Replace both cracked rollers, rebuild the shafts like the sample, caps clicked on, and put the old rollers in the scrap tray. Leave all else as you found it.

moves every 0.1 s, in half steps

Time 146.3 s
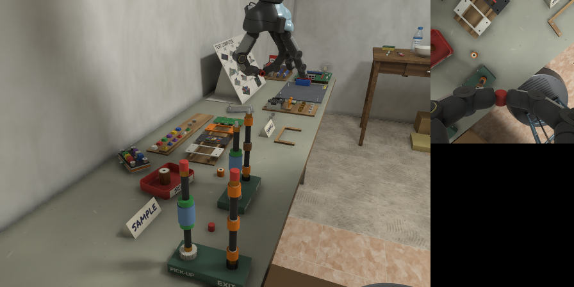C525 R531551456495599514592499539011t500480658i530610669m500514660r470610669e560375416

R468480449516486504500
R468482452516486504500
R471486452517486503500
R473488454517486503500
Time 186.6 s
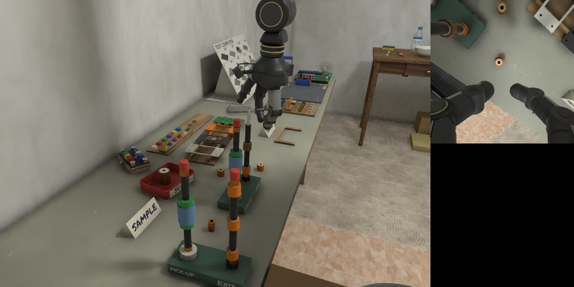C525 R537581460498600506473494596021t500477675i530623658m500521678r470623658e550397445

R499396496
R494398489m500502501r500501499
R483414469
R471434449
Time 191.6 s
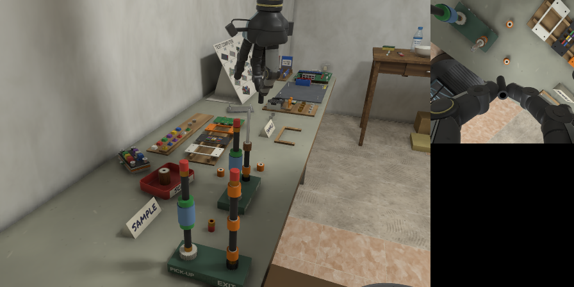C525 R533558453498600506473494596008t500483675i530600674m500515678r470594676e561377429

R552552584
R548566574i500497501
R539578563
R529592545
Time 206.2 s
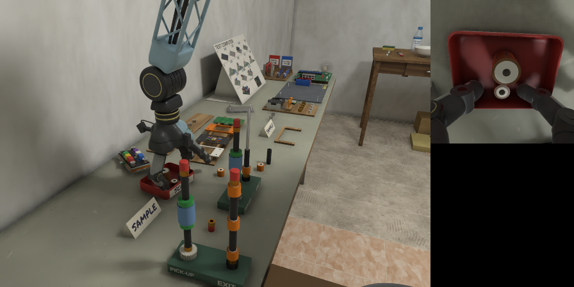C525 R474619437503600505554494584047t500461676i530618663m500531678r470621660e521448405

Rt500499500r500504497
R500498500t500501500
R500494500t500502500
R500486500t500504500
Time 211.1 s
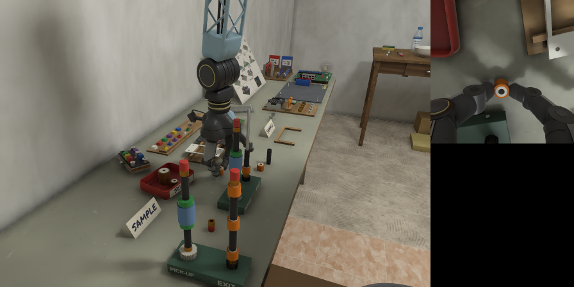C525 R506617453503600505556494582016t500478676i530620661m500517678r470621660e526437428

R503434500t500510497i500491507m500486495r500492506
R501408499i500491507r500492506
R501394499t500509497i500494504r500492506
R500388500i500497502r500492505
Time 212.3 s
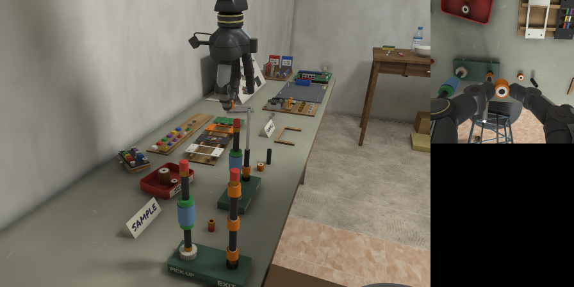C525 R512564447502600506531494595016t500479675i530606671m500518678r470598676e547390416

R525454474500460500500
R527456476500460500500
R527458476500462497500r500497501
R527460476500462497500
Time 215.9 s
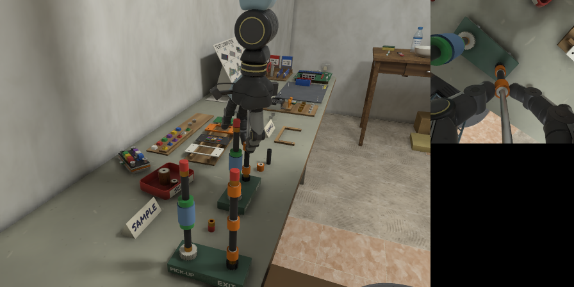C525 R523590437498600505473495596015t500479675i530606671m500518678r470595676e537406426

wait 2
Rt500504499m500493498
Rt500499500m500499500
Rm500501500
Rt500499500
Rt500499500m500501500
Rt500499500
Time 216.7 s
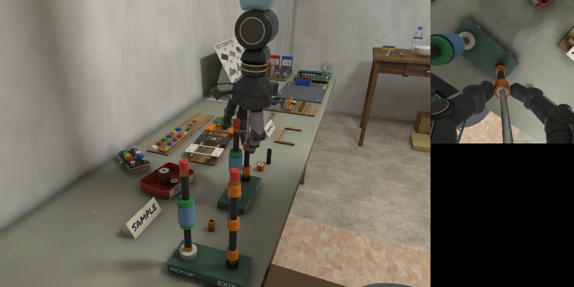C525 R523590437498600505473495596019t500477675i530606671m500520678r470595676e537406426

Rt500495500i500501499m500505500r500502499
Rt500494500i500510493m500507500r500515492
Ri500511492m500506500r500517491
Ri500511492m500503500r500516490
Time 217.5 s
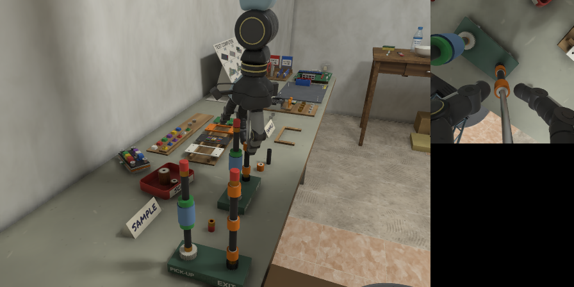C525 R523590437498600505473495596032t500471676i530621660m500526678r470622659e537406426

Ri500504496r500503498
Ri500503497
hold
R500498500t500501500m500498500
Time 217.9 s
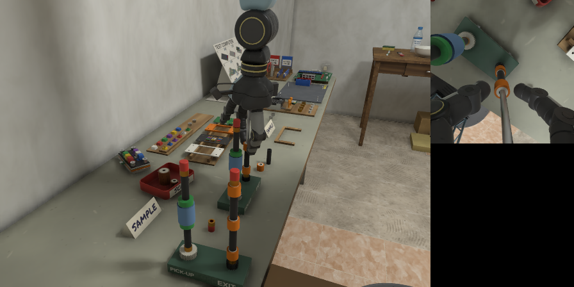C525 R523590437498600505473495596032t500471676i530622659m500526678r470625657e537406426

R500482500t500504500m500496500
R500464500t500502500i500502498m500495499r500499501
R500440500t500501500m500499500r500500499
R503426500t500502500i500503497m500499500
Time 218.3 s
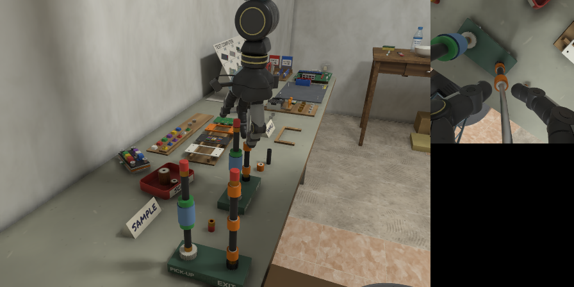C525 R523584437498600505474495596026t500474676i530621660m500523678r470624658e541400424

R500418500t500503500i500503498m500495499r500499500
R500416500t500501500i500504497m500499500r500503497
R500416500t500501500m500498500r500504496
R503420503m500502500
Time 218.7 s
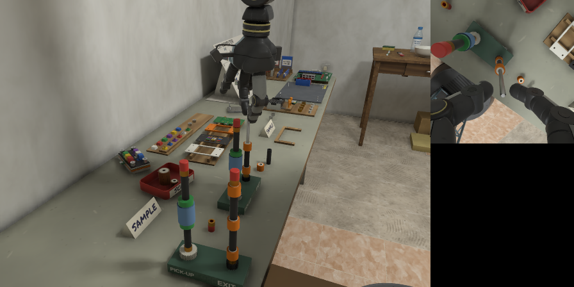C525 R523567437497600505474495596022t500475675i530624657m500521678r470620661e551385421

R511438514
R520458531m500501500
R535482556
R548498580r500505496
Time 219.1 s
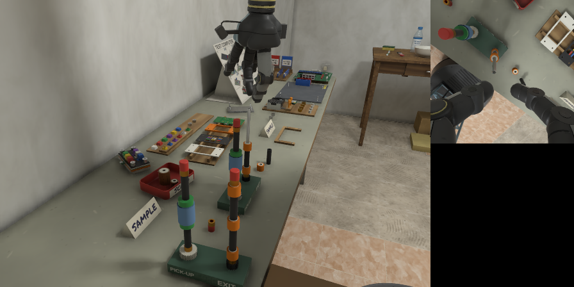C525 R527557443498600505473495596023t500475675i530623658m500522678r470619662e559377423

R559508594501500499500
R561516598
R558536590r500504496
R551558580
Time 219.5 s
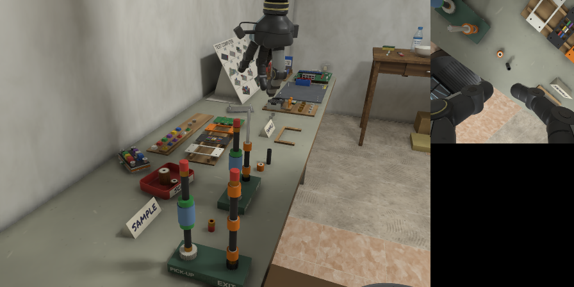C525 R539561461498600505473494596023t500476675i530623658m500522678r470623659e563379440

R538584559
R523602536r500504496
R509614514503500500500
R501616504
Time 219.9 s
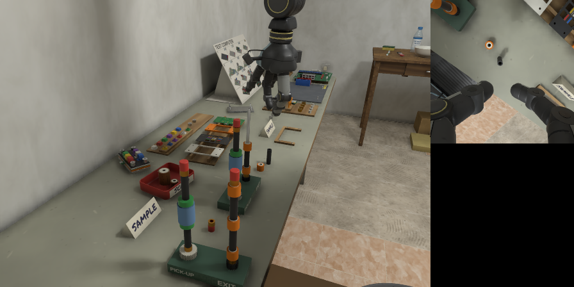C525 R544580470499600505473495596023t500476675i530623658m500522678r470621660e555396455

R500610500
R500602500
R500578500
R499552499e477552506
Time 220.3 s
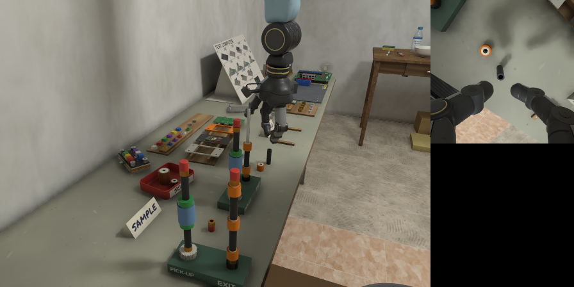C525 R544601470499600506473494596023t500476675i530623658m500522678r470622660e546416460

R501524499e489524500
R501508499e496510501
Re501500501
hold
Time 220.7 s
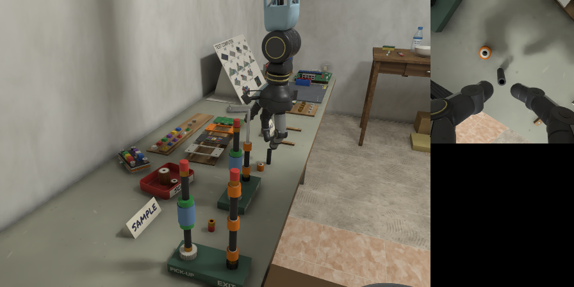C525 R544604470498600506473494596023t500476675i530623658m500522678r470622660e545419460

R500500500
R500506500
R501520501
R501532501
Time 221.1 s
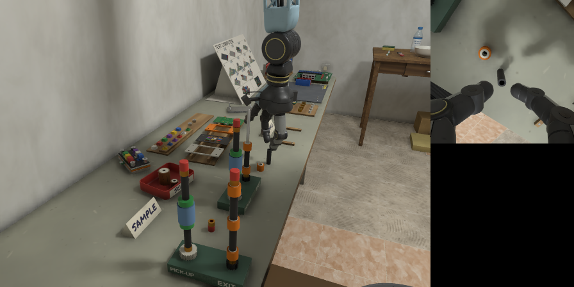C525 R544606470498600506473493596023t500476675i530623658m500522678r470622660e544421461

R500540500
R500538500
R500528500
R500516500
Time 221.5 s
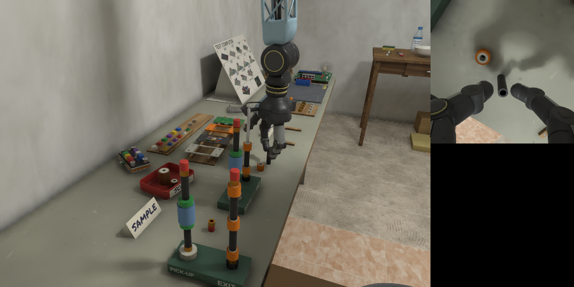C525 R544613470499600506473494596023t500476675i530623658m500522678r470622660e542428462

hold
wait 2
Rt500503500m500497500r500503497
Rt500504500m500496500
Rm500496500
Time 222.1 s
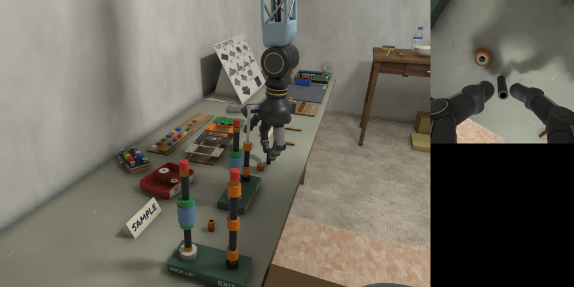C525 R544614470498600506473493596019t500477675i530623658m500520678r470621660e542429462

Rt500504500m500496500
Rt500504500m500496500
Rt500504500m500496500
Rt500504500m500496500
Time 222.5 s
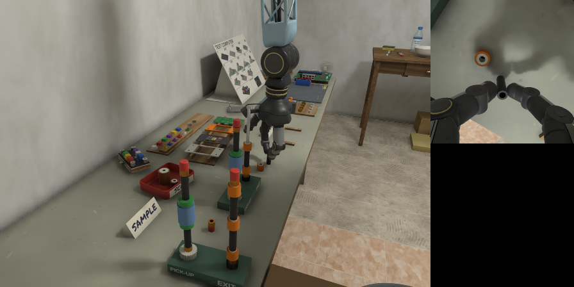C525 R544614470498600506473493596011t500482676i530623658m500516678r470621661e542429462

Rt500501500m500498499
Rt500503498i500499500m500493497r500502498
Rt500507497i500495504m500488495r500498502
R500496500t500508496i500492507m500486494r500494505
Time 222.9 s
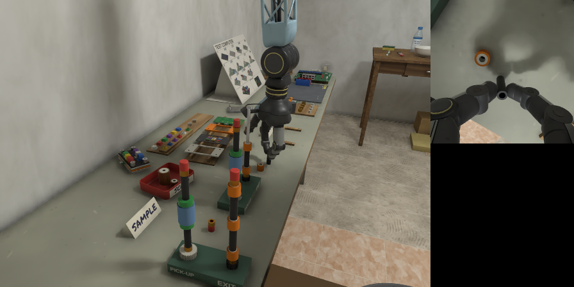C525 R544614470498600506473493596008t500482675i530617663m500514677r470619662e542429462

R500488500t500508497i500493506r500492506
R500470500t500508497i500494504m500487495r500492506
R501448499i500495504r500494504
R497424494i500497502r500495503
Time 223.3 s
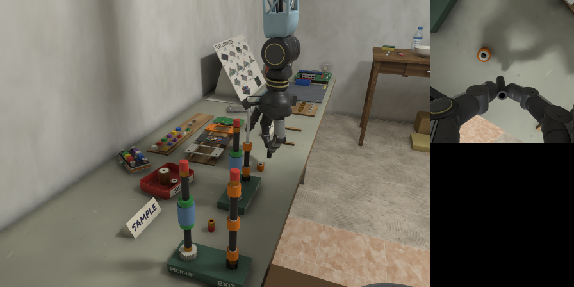C525 R544606470498600506473493596008t500483675i530608670m500514677r470610669e543423461

R494408489r500496503
R488398480r500494503
R483398472i500499501
R478402465i500498501r500499500
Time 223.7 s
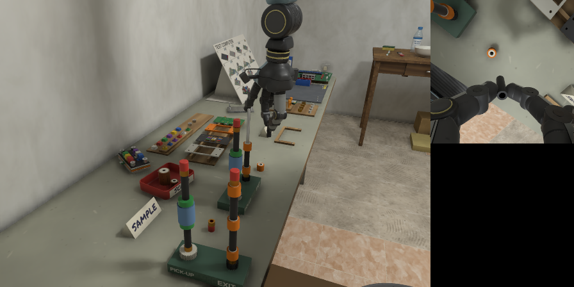C525 R541586466498600507473493596008t500483675i530609670m500514677r470600675e549404453

R474406458
R470410451i500500499r500508495
R464414442
R462420438
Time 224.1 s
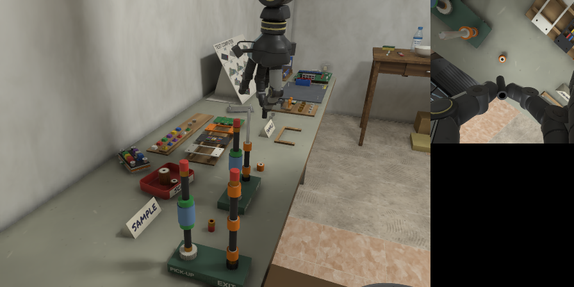C525 R535568455498600507473493596008t500483675i530602674m500514677r470603674e555387438

R461422437e529440425
R460426438e532444427
R461426440e533448429
R464436442e530458435
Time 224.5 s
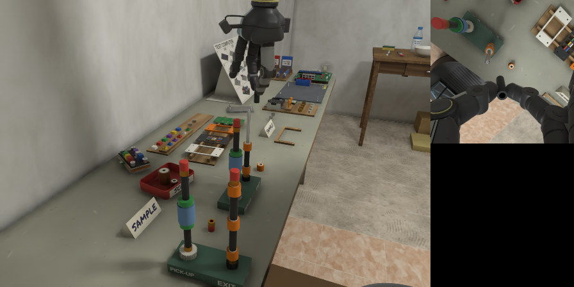C525 R527553443498600507473493596008t500483675i530602674m500514677r470603673e561375422

R470448454e525468449
R478472468e511486466
R487498482e496502484
R494512492e489510497
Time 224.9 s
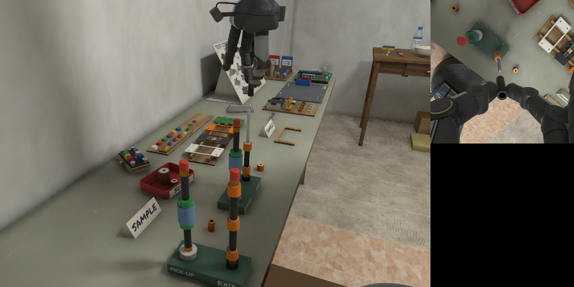C525 R523549437498600507473493596008t500483675i530602674m500514677r470603673e564371414

Re492508503
hold
R503500500
hold
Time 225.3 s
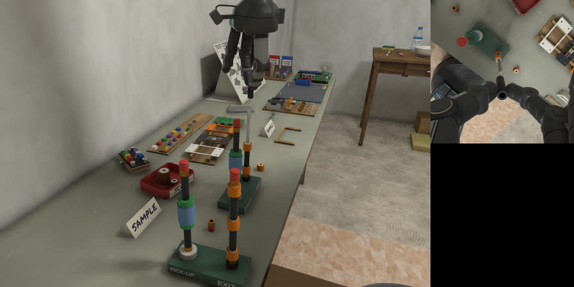C525 R523549436498600507473493596008t500483675i530602674m500514677r470603673e563372414

hold
hold
R500516500
R499530501501500501500
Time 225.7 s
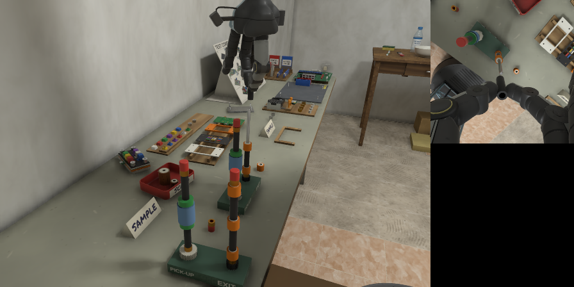C525 R523551436498600507473493596008t500483675i530602674m500514677r470603673e562373414

R499536501
R499526501
R500518500
R500516500
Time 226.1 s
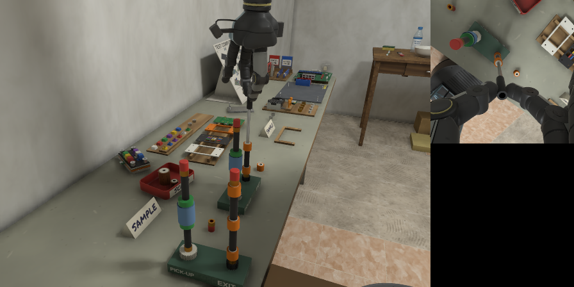C525 R523557437498600507473493596008t500483675i530602674m500514677r470603673e558377415

R500520500
R500528500
R500542500
R500554500
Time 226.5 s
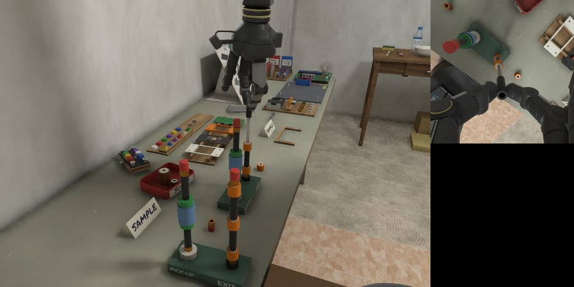C525 R523563437498600507473493596008t500483675i530602674m500514677r470603673e553381416

R500562500
R500562500
R501558499
R501550499
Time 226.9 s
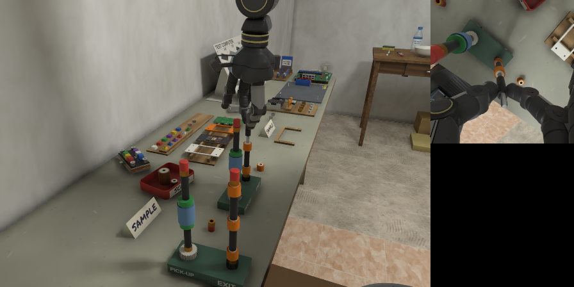C525 R523576437498600507473493596008t500483675i530602674m500514677r470603673e545392419

R500536500
R500524500
hold
hold
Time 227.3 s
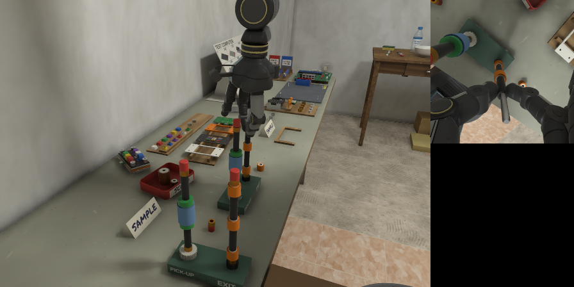C525 R523580437498600507473492596008t500483675i530602674m500514677r470603673e542396420

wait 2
Rt500504499i500503498m500493498r500502499
Rt500499500i500501500m500499500r500501500
Rm500501500
Rt500499500
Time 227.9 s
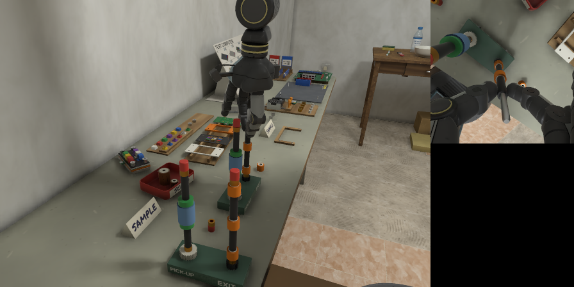C525 R523580437498600507473492596011t500482675i530602674m500516678r470603673e542396420

Rt500499500m500501500r500499501
Rt500498500m500501500r500500501
Rt500495500i500504498m500506500r500503498
Rr500504498
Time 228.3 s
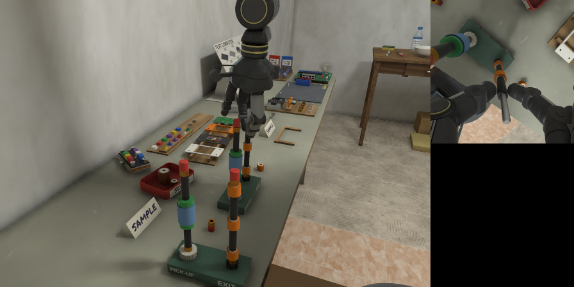C525 R523580437498600507473492596017t500479675i530605672m500519678r470604673e542396420

Rt500497500i500508495m500504500r500508494
Ri500512491r500511492
Rt500499500i500510493r500511492
Ri500513490r500513490
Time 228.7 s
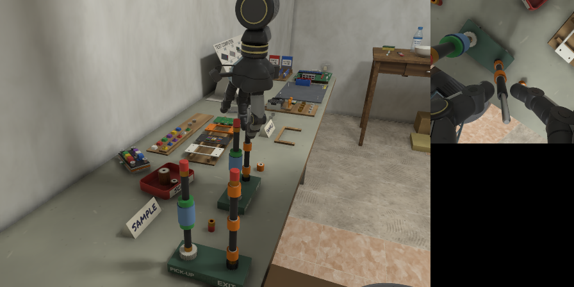C525 R523580437498600507473492596021t500477675i530612667m500521678r470615665e542396420

Rm500501500r500510492
Ri500509492r500507494
hold
R501498499t500497500i500504496m500502500r500502498
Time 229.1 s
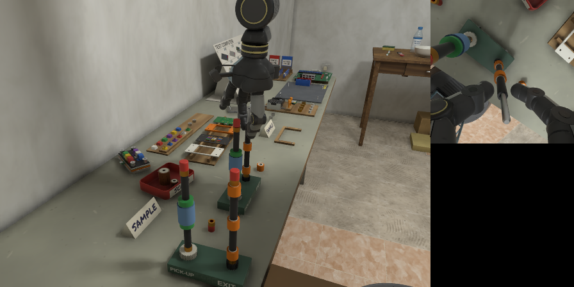C525 R523580437498600507473492596023t500476675i530619662m500522678r470623658e542396420

R501486499t500495500m500504500
R500470500i500505496m500504500
R501448501
R501432501i500505496
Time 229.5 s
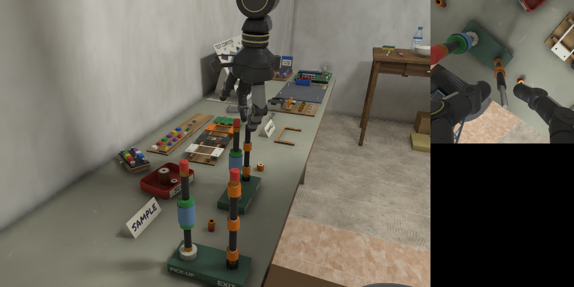C525 R523572437498600507473492596031t500472675i530623659m500526678r470624657e545392419

R500426500
R501428501500500500500
R509438514
R517452528i500502498
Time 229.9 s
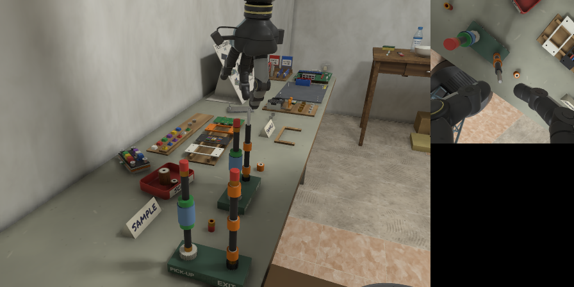C525 R524559438497600507473492596031t500472675i530623659m500526678r470624657e555380416

R530470552
R543486573499500499500
R548502586
R546518584499500499500
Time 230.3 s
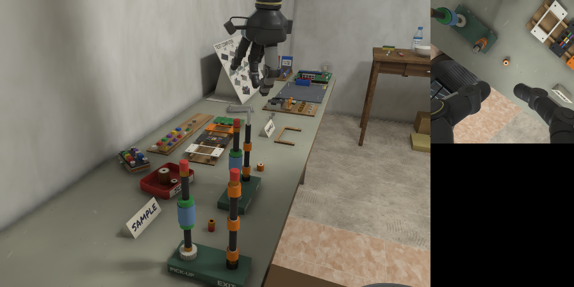C525 R532557453498600507473493596031t500472675i530623659m500526678r470624657e561376427

R538546565
R523572542
R512594520
R503602508
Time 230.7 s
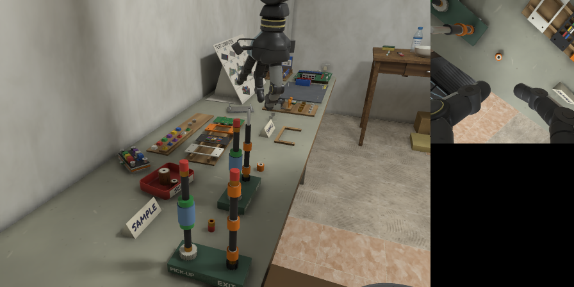C525 R536572460498600506473494596031t500472675i530623659m500526678r470624657e556386441

R501606501
R500606500
R501606499
R499606499
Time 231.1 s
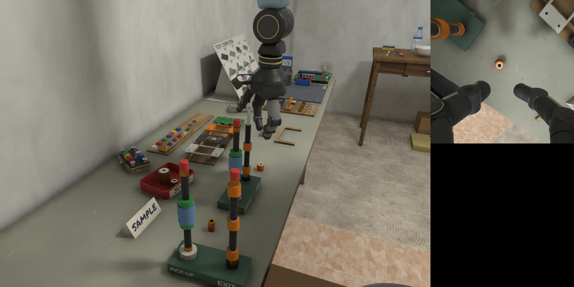C525 R537594460499600506473494596031t500472675i530623659m500526678r470624657e544406447

R499600499
R500590500
R500566500
R500544500
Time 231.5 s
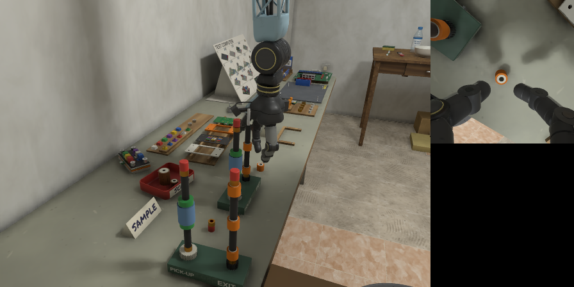C525 R536610460498600506473494596031t500472675i530623659m500526678r470624657e537424451

R500520500
hold
hold
hold
hold
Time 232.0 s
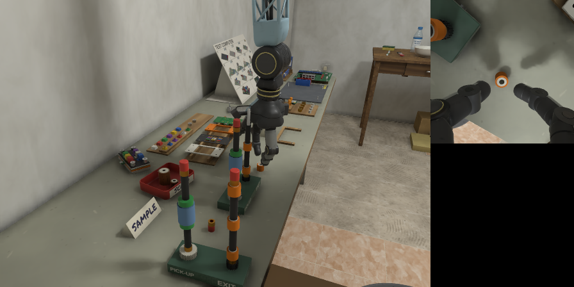C525 R537612460498600506473493596031t500472675i530623659m500526678r470624657e537427451

R500510500
R500522500
R501532501
R501532501
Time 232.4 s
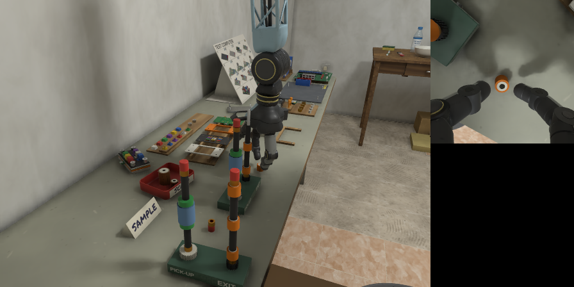C525 R537616460498600506473493596031t500472675i530623659m500526678r470624657e536430452

R501526501
R500518500
R500510500
hold
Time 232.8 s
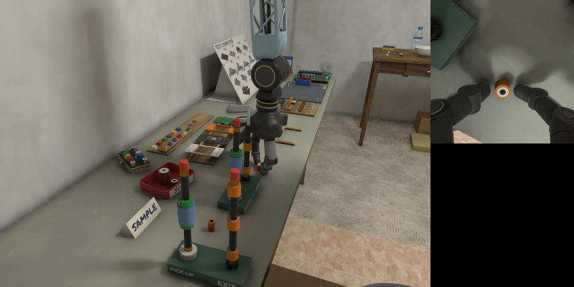C525 R537620460498600506473493596031t500472675i530623659m500526678r470624657e535434453

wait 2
R501498499t500502501i500502498m500497500
Rt500504500m500495500
R500498500
Rt500505500m500495500
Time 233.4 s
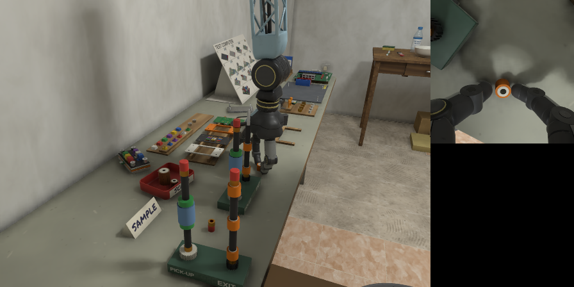C525 R537619460498600506473493596024t500474676i530622659m500522678r470624657e535434453

Rt500504500m500495500
Rt500504500m500495500
Rt500504500m500495500
R500498500t500501500m500497499
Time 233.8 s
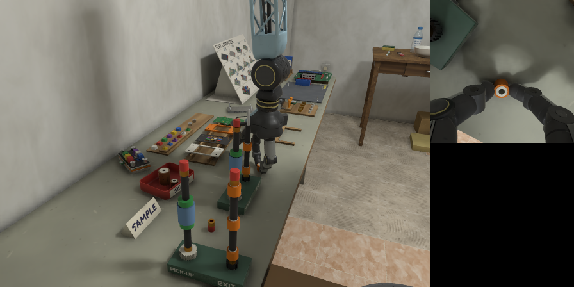C525 R537619460498600506473493596017t500478676i530622659m500518679r470624657e535434453

R500492500t500504499i500500499m500492497r500496503
R500484500t500508497i500496503m500487494r500493506
R500462500t500509496i500493506m500486494r500492506
R500440500t500510496i500493505m500486495r500492506
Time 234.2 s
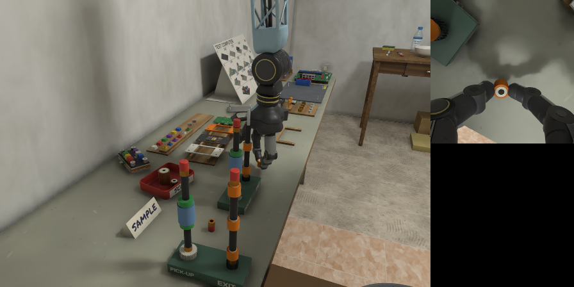C525 R536614460498600506473493596015t500478675i530614666m500517677r470617663e536431452

R500416500i500495503r500492506
R503402500i500496503r500492505
R503394500499500499500i500493504r500492505
R501394499i500493504r500492505
